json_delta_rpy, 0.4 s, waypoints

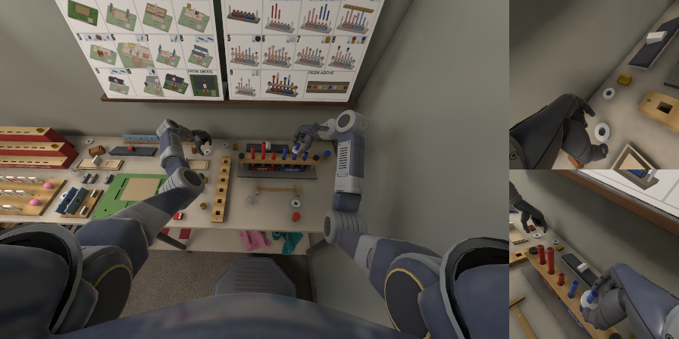R 578 -159 167, -11 27 -96, 93 36 -1, 20, tips 16 20 124, 15 67 125, 6 44 67, -10 41 59, -22 41 54. L 672 270 37, -4 -9 -99, -92 38 0, 38, tips 15 -11 124, 15 -83 125, 6 -44 74, -10 -40 66, -21 -39 60. Base. Camera 106 3 700, 56 2 -83, 3 -100 0

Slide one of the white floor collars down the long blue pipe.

{"right": {"position": {"x": 0.1, "y": 0.0, "z": -57.8}, "grip": 0.06, "thumb": {"thumb_x": 0.1, "thumb_y": 4.8, "thumb_z": -0.8}, "index": {"index_x": 0.5, "index_y": -4.9, "index_z": -0.9}, "middle": {"middle_x": 0.0, "middle_y": 0.1, "middle_z": 0.3}, "ring": {"ring_x": -0.1, "ring_y": -0.1, "ring_z": 0.0}, "little": {"little_x": 0.5, "little_y": 0.0, "little_z": -0.4}}, "left": {"position": {"x": 0.1, "y": 0.0, "z": 0.0}, "thumb": {"thumb_x": 0.1, "thumb_y": 0.2, "thumb_z": 0.0}, "index": {"index_x": 0.1, "index_y": 0.1, "index_z": -0.1}, "middle": {"middle_x": 0.0, "middle_y": 0.0, "middle_z": 0.1}, "ring": {"ring_x": -0.1, "ring_y": -0.8, "ring_z": -0.8}, "little": {"little_x": 0.3, "little_y": 0.0, "little_z": 0.1}}}
